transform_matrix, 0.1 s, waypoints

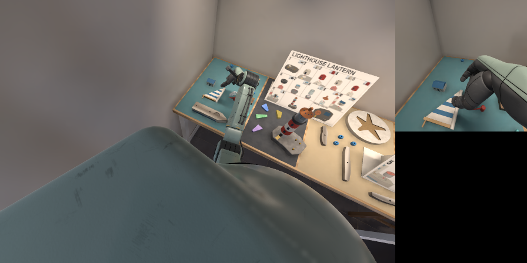R 619 497 121, -20 53 -82, 94 34 -1, 33, tips 19 20 149, 19 92 150, 8 53 90, -13 48 79. Base. Head 53 63. Camera 68 51 788, 28 37 -89, 80 -60 0
matrix: -0.277 0.939 -0.202 0.619 0.775 0.343 0.531 0.497 0.568 -0.010 -0.823 0.121; gripper: 0.033; thumb: 0.019 0.020 0.149; index: 0.019 0.092 0.150; middle: 0.008 0.053 0.090; ring: -0.013 0.048 0.079
base: 0.000 0.000 0.000
head: 0.925 1.095

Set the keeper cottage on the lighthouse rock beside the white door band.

matrix: -0.318 0.924 -0.215 0.627 0.770 0.383 0.510 0.534 0.553 -0.003 -0.833 0.104; thumb: 0.020 0.021 0.149; index: 0.019 0.091 0.150; middle: 0.008 0.052 0.089
base: 0.000 0.000 0.001
